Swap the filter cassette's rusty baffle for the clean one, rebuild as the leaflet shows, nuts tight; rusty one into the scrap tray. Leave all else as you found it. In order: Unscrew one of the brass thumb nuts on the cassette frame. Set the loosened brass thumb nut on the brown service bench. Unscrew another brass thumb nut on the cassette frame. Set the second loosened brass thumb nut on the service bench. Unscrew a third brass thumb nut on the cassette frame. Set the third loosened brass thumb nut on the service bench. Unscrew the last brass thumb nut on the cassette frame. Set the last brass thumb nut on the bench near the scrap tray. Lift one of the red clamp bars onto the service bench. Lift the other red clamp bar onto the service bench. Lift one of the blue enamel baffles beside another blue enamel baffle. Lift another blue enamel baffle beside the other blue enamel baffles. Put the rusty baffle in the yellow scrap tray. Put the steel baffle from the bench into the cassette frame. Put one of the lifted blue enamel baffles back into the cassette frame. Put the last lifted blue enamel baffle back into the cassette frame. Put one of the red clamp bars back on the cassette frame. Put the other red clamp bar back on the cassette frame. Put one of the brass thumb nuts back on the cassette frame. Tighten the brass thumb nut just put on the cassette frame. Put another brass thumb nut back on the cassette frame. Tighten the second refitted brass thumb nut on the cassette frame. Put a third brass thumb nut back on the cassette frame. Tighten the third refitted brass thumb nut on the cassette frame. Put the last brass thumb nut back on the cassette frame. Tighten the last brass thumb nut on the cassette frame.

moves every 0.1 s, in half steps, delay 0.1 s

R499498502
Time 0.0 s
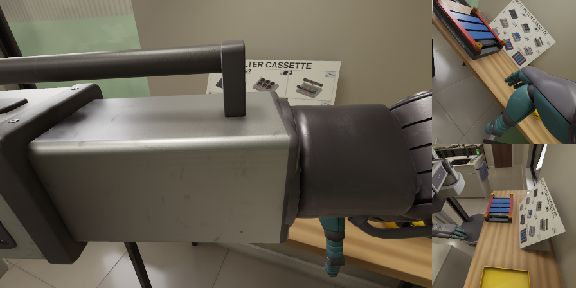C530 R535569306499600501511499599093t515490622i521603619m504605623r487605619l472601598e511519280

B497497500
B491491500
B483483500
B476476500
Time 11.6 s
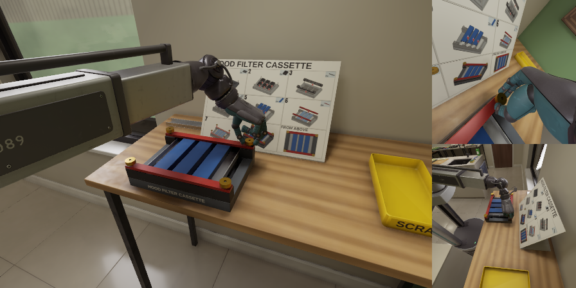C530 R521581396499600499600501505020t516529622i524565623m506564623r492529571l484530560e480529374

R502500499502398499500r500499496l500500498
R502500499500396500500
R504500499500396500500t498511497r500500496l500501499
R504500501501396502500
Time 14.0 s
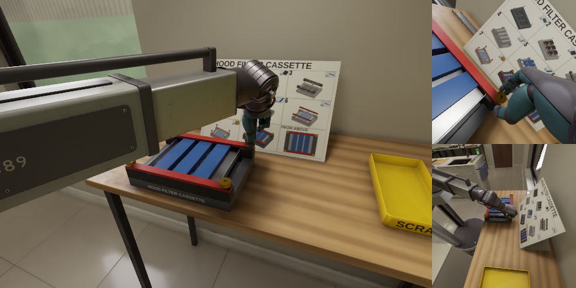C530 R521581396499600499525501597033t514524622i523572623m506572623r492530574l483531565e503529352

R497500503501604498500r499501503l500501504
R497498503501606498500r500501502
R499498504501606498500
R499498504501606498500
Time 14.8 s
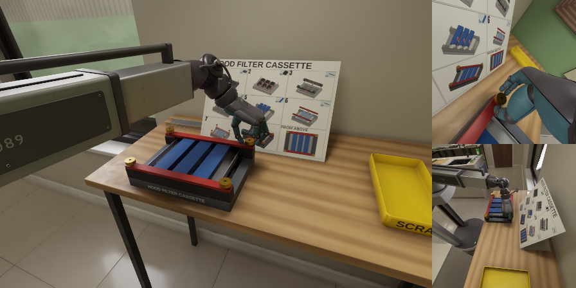C530 R521581396499600501596501473033t514524622i524572623m506571623r491532579l482532570e480529376

R501500502498606501500t500504500i500497500m500495500
R501500502498606501500t500505500i500494500m500494500
R501500502498576501500t500505500i500491500m500494500
R501500502498532501500t500504500i500496500m500495500
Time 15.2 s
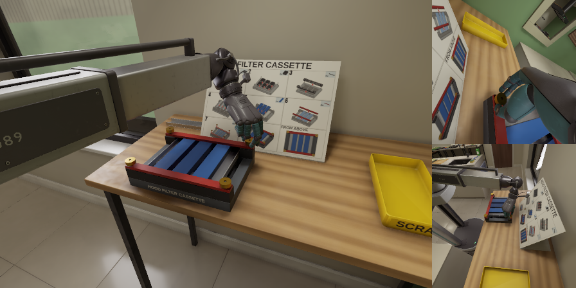C530 R521581396500600501550501413025t514527622i524568623m506567623r491532579l482532570e489529396

Rt501500500i500496500
Rt501504499i500499500m500498499r500499499
Rt502509497i499497499m500496498r500499496l501500498
R501500502500468500500t502514496i499496499m500495498l502499496
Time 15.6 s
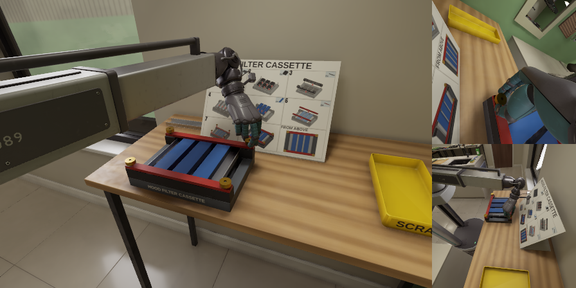C530 R521581396500600500544500410022t514527622i524565623m506564623r491532579l482532570e492529399

R501500502500424500500t502513496i499495499m499495498r500499496
R500498500500402500500i499493499m499493498r500499496l502499496
R502498499499398498500r500499496l501499496
R502500499499396498500t500512497m500494498r500499496l501499496
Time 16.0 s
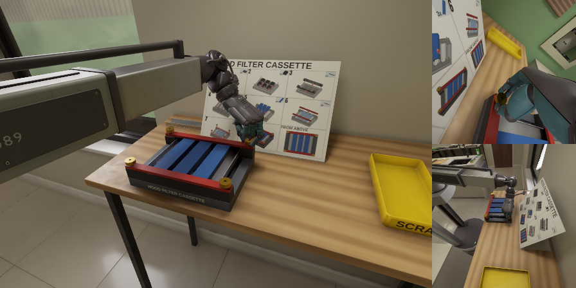C530 R521581396499600500585501448020t516529622i523565623m506563623r492530574l483531565e484529389

R500500500499396498500r500499496l501499496
R500500500500396500500r500499496l501500497
R500500500502396499500
R502500499502396499500t499512496r500499496l500501498
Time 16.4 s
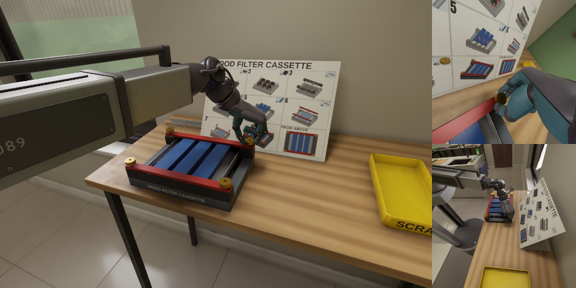C530 R521581396499600499599501516020t515529622i523565623m506563623r492529570l484530561e480529368

R502500499500398500500
R502500499500398500500r500500496l500501498
R502500499501396502500
R502500499501396502500r500500497
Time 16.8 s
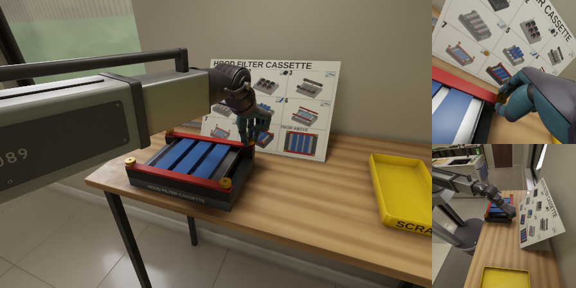C530 R521581396501600498558501581020t515530622i523565623m506563623r492528567l483531558e491529354

R502500499501396502500
R502502499501396504500t498511497r500500497
R502502501499396504500
R502500501499394502500
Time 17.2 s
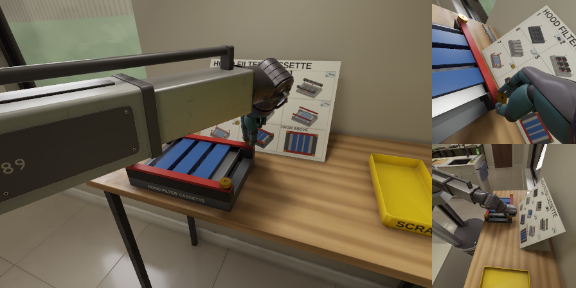C530 R521581396501600500482500598020t515530622i523565623m506564623r492528565l483531557e510529354

R502502501499394502500
R502502501497396503500
R502500501496398501500t500510497
R502500501497428503500t500504499i500497500m500497499r500500499
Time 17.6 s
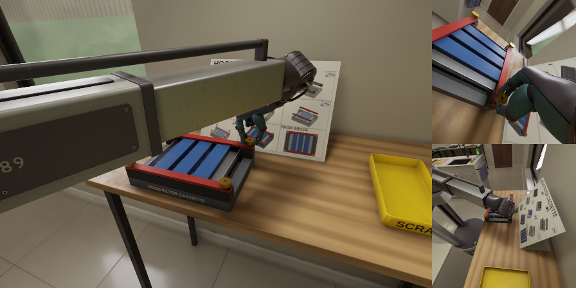C530 R521581396501600501412501547020t513530622i523565623m506564623r492529565l483531557e527529368

R502502501497470503500t501500500i500501500m500499500r500500501l500500501
R502502499498524501500t500499500m500501500r499500500l500499500
R502500499498574501500t500499500r500500499l501500500
R502500499501600502500t500499500i500501500m500501500r500500499l500500499
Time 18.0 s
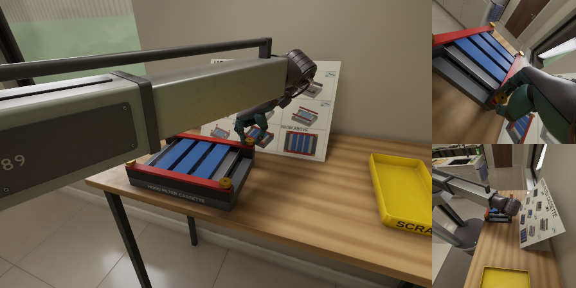C530 R521581396501600500409501542023t514529622i524567623m506566624r492528565l483531557e529529374

R500498500502606501500t500498500i500502500m500501499l500501500
R500498500502606499500t500494500i499506499m500505499r500500502l500500502
R500500500500606500500t501495500i499506499m500506499r500501506l500500505
R500498500502606501500t501497500i500503499m500504500l500500507
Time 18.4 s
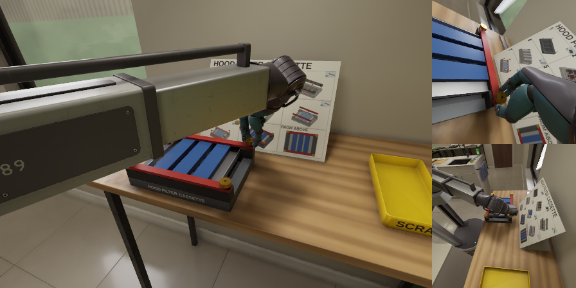C530 R521581396501600500457501590027t514527622i523569624m506568623r492528565l483531557e517529357

R498498501502606499500i501500499l500501510
R496498501502606499500r499501504l500500507
R498498501502606499500l500500505
R499500502502604499500i500499500r499501503l500500504
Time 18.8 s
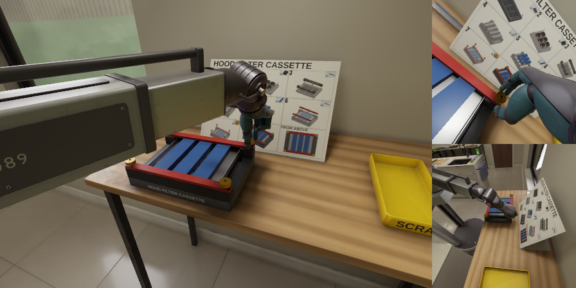C530 R521581396499600499544501590034t514523622i524572623m506572623r492530573l482531566e497529352

R497500505502604499500r500501503
R497498505502606499500r500501503l500501502
R499498504499606498500l500501502
R501500504499606498500
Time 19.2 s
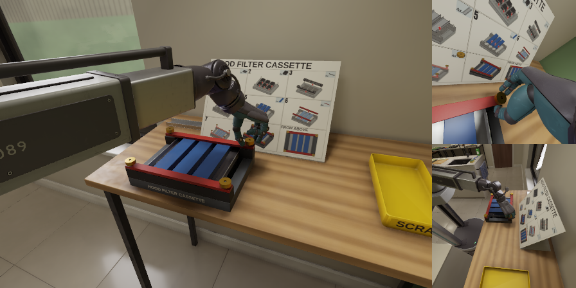C530 R521581396499600500595501532033t514523622i524571623m506572623r492531577l482531569e482529361

R501500502499608498500
R501500502500608500500l501501501
R501500504500606500500t500501500i500501500m500499500
R501500504498608501500t500504500i500497500m500496500
